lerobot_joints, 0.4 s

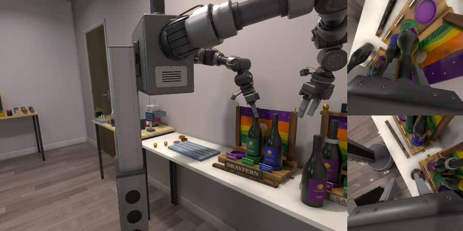R joints 109 45 -125 97 -52 25 -133, 531 -300 378, -4 34 -94, 99 13 0, 47. L joints 89 14 -105 90 -58 -13 126, 589 50 308, 27 -21 -94, 61 79 0, 41. Torso joints 909. Base. Camera -172 -905 542, 28 94 -19, 95 -30 -4
{"right_j1.pos": 109.2, "right_j2.pos": 45.1, "right_j3.pos": -125.4, "right_j4.pos": 97.3, "right_j5.pos": -52.2, "right_j6.pos": 24.9, "right_j7.pos": -132.6, "right_grip.pos": 43, "left_j1.pos": 88.9, "left_j2.pos": 14.5, "left_j3.pos": -105.0, "left_j4.pos": 89.8, "left_j5.pos": -58.3, "left_j6.pos": -12.8, "left_j7.pos": 125.5, "left_grip.pos": 37, "t1.pos": 909.2, "forward.pos": 0.0, "left.pos": 0.0, "turn_left.pos": 0.0}

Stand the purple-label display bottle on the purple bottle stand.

{"right_j1.pos": 102.7, "right_j2.pos": 37.4, "right_j3.pos": -128.2, "right_j4.pos": 78.5, "right_j5.pos": -49.8, "right_j6.pos": 32.5, "right_j7.pos": -143.9, "right_grip.pos": 43, "left_j1.pos": 92.1, "left_j2.pos": 15.1, "left_j3.pos": -102.8, "left_j4.pos": 92.2, "left_j5.pos": -61.8, "left_j6.pos": -10.8, "left_j7.pos": 128.0, "left_grip.pos": 37, "t1.pos": 909.3, "forward.pos": -0.1, "left.pos": 0.0, "turn_left.pos": 0.0}
